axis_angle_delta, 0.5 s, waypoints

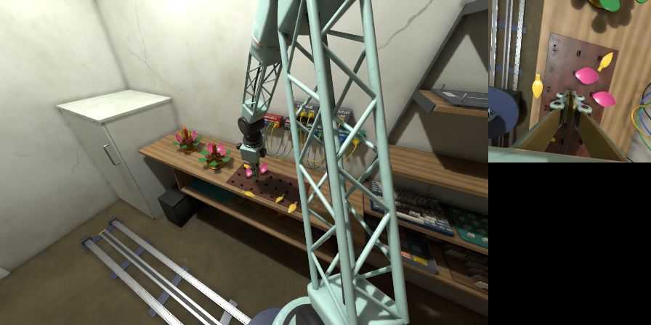R 693 -116 78, 12 -16 -98, 68 -71 20, 2. Base. Head -20 37. Camera 62 181 682, 75 -27 -60, -34 -94 0

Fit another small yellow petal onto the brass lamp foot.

position: 0.1 0.1 3.1; gripper: 0.0
base: 0.0 0.0 0.0
